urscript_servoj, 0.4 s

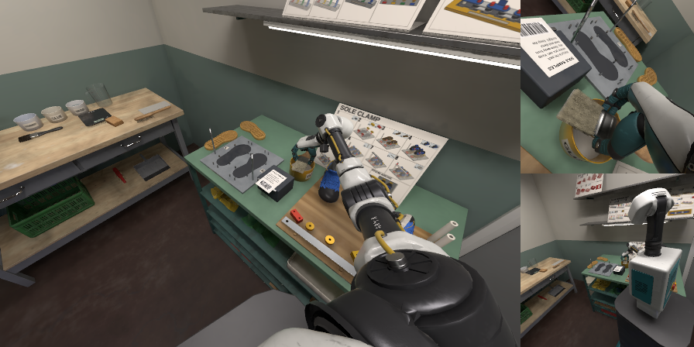R joints 37 44 60 62 -76 -53, 530 -536 100, 4 -6 -100, 86 51 1, 45, tips 15 15 124, 24 74 125, 6 75 125, -10 43 56, -22 42 51. Torso joints 415. Base. Head -30 45. Camera 65 -47 670, 61 -35 -71, -50 -87 0
servoj([0.6383, 0.7643, 1.0503, 1.0755, -1.3315, -0.9222])
rq_move(136)
set_thumb([0.015, 0.015, 0.124])
set_index([0.024, 0.074, 0.125])
set_middle([0.006, 0.075, 0.125])
set_ring([-0.010, 0.043, 0.056])
set_little([-0.022, 0.042, 0.051])
set_torso([0.415])
set_base([0.000, 0.000, 0.0000])
set_head([-0.5242, 0.7845])

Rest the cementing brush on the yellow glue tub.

servoj([0.6359, 0.7582, 1.0360, 1.0737, -1.3196, -0.9344])
rq_move(174)
set_thumb([0.018, 0.047, 0.117])
set_index([0.022, 0.059, 0.121])
set_middle([0.005, 0.060, 0.121])
set_base([0.000, 0.000, 0.0004])
set_head([-0.5223, 0.7844])
